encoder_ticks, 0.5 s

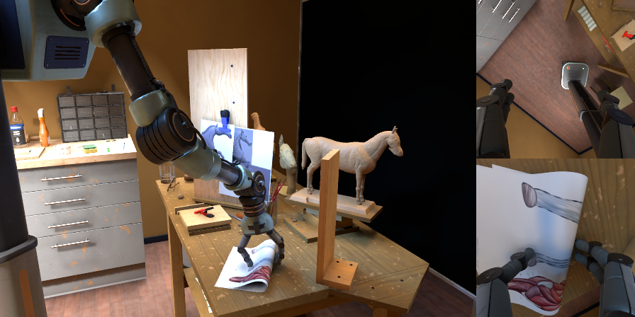R joints -10 29 68 22 -56 60, 326 -501 804, 8 -17 -98, 40 -90 19, 63, tips 0 -42 145, 12 38 146, -12 38 146. L joints 14 125 138 -55 75 -51, 313 327 1376, 0 0 -100, 0 -100 0, 126, tips 0 75 145, 12 -74 147, -12 -74 147. Torso joints 939. Camera -561 -846 1353, 87 42 -25, 43 -90 -1
1936,2377,2826,2301,1416,2730,63,0,-42,145,12,38,146,-12,38,146,2203,3471,3612,1419,2906,1463,126,0,75,145,12,-74,147,-12,-74,147,939

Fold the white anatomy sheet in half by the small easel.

1856,2267,2914,1870,1481,2993,54,0,-37,145,12,28,145,-12,28,145,2197,3492,3611,1432,2891,1454,126,0,75,145,12,-74,147,-12,-74,147,939
